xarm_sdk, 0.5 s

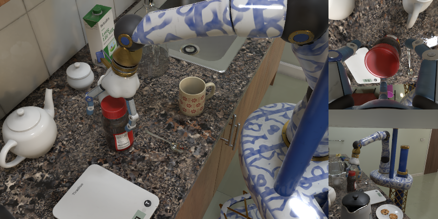R 209 523 138, 8 26 -96, -8 -96 -26, 105, tips 0 -61 146, 53 28 147, -51 31 147. Camera -405 550 796, 65 -17 -74, -27 -96 -2
arm.set_servo_cartesian([209.5, 523.1, 137.7, -164.7, -3.1, -5.3])
arm.set_gripper_position(626)
arm.move_thumb(0.0, -60.8, 146.3)
arm.move_index(53.3, 28.5, 146.6)
arm.move_middle(-51.1, 30.9, 146.6)

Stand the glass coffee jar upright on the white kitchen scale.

arm.set_servo_cartesian([210.5, 524.3, 107.7, -154.2, -0.9, -14.9])
arm.set_gripper_position(636)
arm.move_thumb(0.0, -60.9, 146.3)
arm.move_index(53.1, 29.9, 146.4)
arm.move_middle(-53.2, 30.1, 146.4)
